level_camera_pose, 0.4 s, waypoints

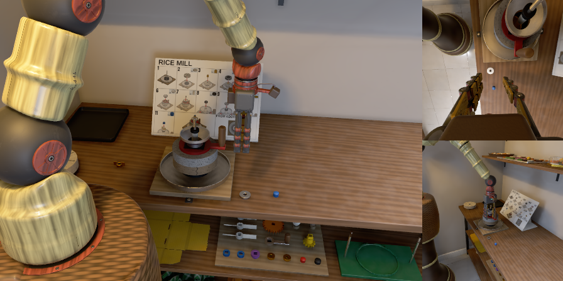R 98 638 992, 0 100 0, 11 0 99, 52. Base. Camera 840, 1 54 84, 100 -1 0
R524659498500600500511500599052 B500500500

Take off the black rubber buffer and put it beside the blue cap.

R511643508500600499511501599044 B501500500
